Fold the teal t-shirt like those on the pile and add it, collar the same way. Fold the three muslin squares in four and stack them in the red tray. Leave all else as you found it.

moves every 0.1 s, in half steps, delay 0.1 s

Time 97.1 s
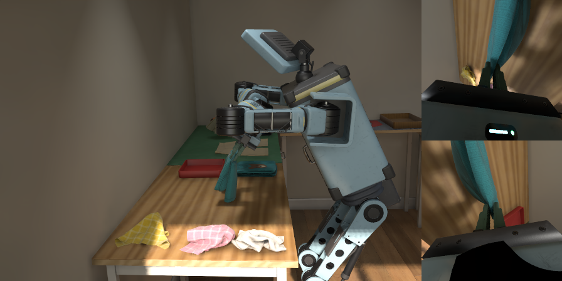C513 R519613690443582505419443515009e538556763 L513612656443582505581557485007e512560584

R483482503500500504500 L484484501500500504500
R493492501 L491490500
R497496501
hold
R500500500
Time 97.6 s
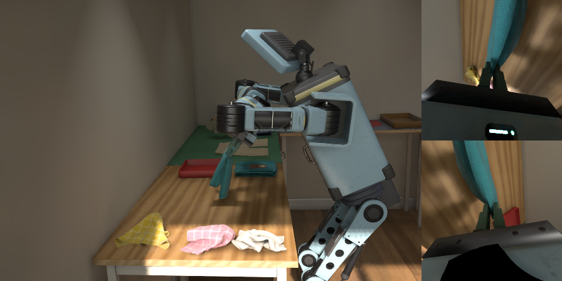C513 R517610691441581505420441515009e539555764 L511609657441581505580559485007e513558583

hold
hold
hold
hold
hold
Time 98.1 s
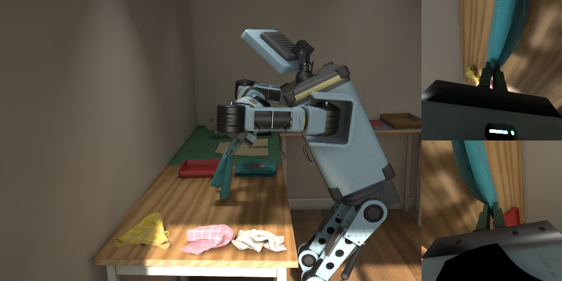C513 R517610691441581505420441515009e539555764 L511609657441581505580559485007e513558583

hold
hold
hold
hold
hold
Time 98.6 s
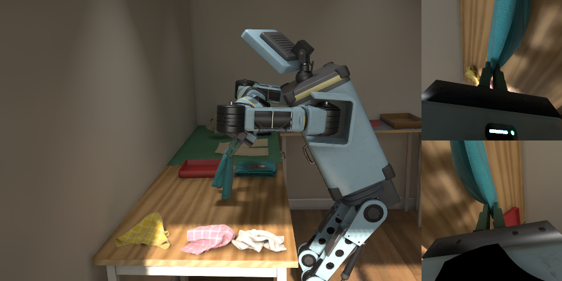C513 R517610691441581505420441515009e539555764 L511610657441581505580559485007e513558583

hold
hold
hold
hold
hold
